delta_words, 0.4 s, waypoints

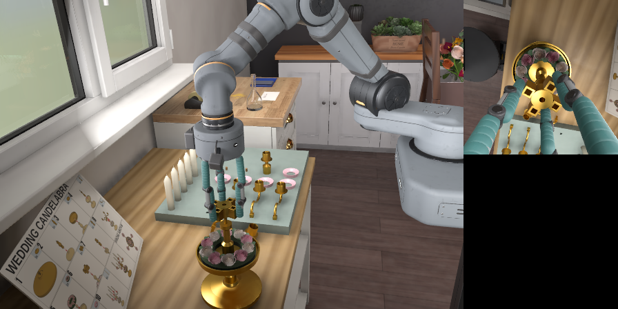R -48 505 785, 0 100 -1, -77 -1 -64, 51. Camera 746, -3 43 90, 100 7 0

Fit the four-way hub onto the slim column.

R down 10 ccw 1 tipright 1 close 12
